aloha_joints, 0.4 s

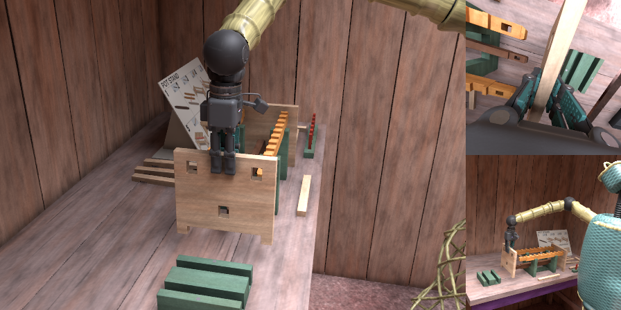R joints 109 15 62 88 -71 -69 -101, 790 65 228, 1 0 -100, 25 97 0, 20. Torso joints 725. Base. Camera 808 926 621, -4 -92 -40, -100 4 0
[1.894, 0.267, 1.085, 1.532, -1.234, -1.200, -1.757, 0.18, 0.725, 0.000, 0.000, 0.000]

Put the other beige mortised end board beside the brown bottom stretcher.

[1.895, 0.331, 1.063, 1.598, -1.259, -1.182, -1.757, 0.00, 0.725, 0.000, 0.000, 0.000]
